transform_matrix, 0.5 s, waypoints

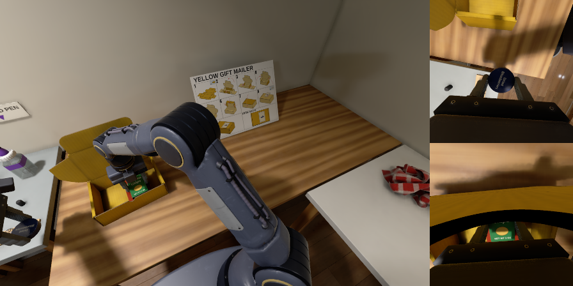R 484 77 38, 0 0 -100, 11 -99 0, 56. L 403 347 131, 2 -14 -99, -99 -11 0, 56. Base. Camera 45 -33 634, 62 -29 -73, -43 -90 0
right matrix: 0.994 0.114 0.002 0.484 0.114 -0.994 0.002 0.077 0.002 -0.002 -1.000 0.038; gripper: 0.056
left matrix: 0.110 -0.994 0.016 0.403 -0.984 -0.111 -0.138 0.347 0.139 0.000 -0.990 0.131; gripper: 0.056
base: 0.000 0.000 0.000

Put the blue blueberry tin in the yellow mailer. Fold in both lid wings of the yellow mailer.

right matrix: 0.990 0.138 0.001 0.483 0.138 -0.990 0.007 0.075 0.001 -0.007 -1.000 0.050; gripper: 0.070
left matrix: 0.110 -0.994 0.015 0.403 -0.984 -0.111 -0.139 0.347 0.139 0.000 -0.990 0.131; gripper: 0.052
base: 0.000 0.000 0.001
